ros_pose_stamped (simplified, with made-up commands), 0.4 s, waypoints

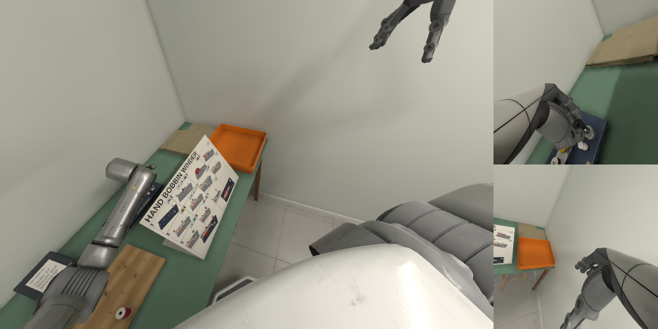R 384 -584 615, 0 0 -100, 100 0 0, 104, tips 9 -10 133, 25 112 135, 7 113 135, -11 113 131. L 743 189 88, 0 0 -100, -99 -16 0, 17, tips 16 -34 134, 26 -66 135, 6 -67 135, -11 -47 60. Base. Camera 124 -37 736, 59 -29 -76, -45 -90 0
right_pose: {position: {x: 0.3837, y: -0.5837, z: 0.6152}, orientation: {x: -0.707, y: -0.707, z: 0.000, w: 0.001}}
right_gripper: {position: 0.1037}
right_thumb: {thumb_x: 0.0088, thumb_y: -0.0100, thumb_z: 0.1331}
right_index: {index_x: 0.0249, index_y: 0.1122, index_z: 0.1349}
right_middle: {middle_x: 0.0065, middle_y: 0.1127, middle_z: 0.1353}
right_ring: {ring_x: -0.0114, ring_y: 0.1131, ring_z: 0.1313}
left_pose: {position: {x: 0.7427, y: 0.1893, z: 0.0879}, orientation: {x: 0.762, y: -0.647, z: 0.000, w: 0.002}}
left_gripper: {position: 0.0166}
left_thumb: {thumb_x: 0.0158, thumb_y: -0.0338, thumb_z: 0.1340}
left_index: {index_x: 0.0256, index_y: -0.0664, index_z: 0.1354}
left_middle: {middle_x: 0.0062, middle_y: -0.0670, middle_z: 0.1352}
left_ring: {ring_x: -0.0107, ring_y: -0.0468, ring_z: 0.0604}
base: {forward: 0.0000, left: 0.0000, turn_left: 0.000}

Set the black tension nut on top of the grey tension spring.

right_pose: {position: {x: 0.3836, y: -0.5838, z: 0.6152}, orientation: {x: -0.707, y: -0.707, z: 0.000, w: 0.001}}
left_pose: {position: {x: 0.7426, y: 0.1891, z: 0.0841}, orientation: {x: 0.762, y: -0.647, z: 0.000, w: 0.002}}
left_gripper: {position: 0.0017}
left_thumb: {thumb_x: 0.0138, thumb_y: -0.0468, thumb_z: 0.1300}
left_index: {index_x: 0.0240, index_y: -0.0591, index_z: 0.1332}
left_middle: {middle_x: 0.0060, middle_y: -0.0600, middle_z: 0.1322}
left_ring: {ring_x: -0.0106, ring_y: -0.0469, ring_z: 0.0604}
base: {forward: 0.0000, left: -0.0001, turn_left: 0.000}
